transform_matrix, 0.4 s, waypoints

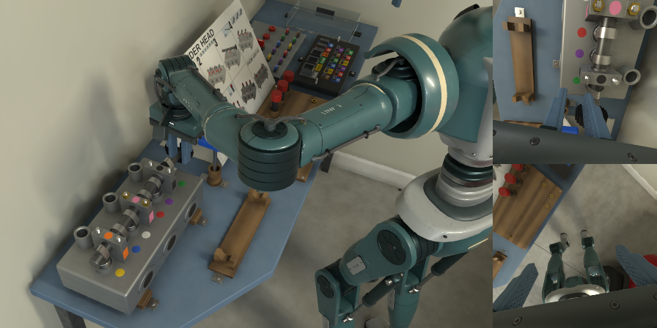R 342 -86 416, 0 0 -100, 0 -100 0, 110. L 278 550 200, 0 0 -100, 85 53 0, 23. Base. Camera -415 815 942, 59 -37 -72, -47 -88 7
right matrix: 1.000 0.000 0.000 0.342 0.000 -1.000 0.003 -0.086 0.000 -0.003 -1.000 0.416; gripper: 0.110
left matrix: -0.533 0.846 0.003 0.278 0.846 0.533 0.002 0.550 0.000 0.004 -1.000 0.200; gripper: 0.023
base: 0.000 0.000 0.000

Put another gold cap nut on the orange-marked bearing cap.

left matrix: -0.874 0.487 0.001 0.305 0.487 0.874 -0.002 0.410 -0.002 -0.001 -1.000 0.173
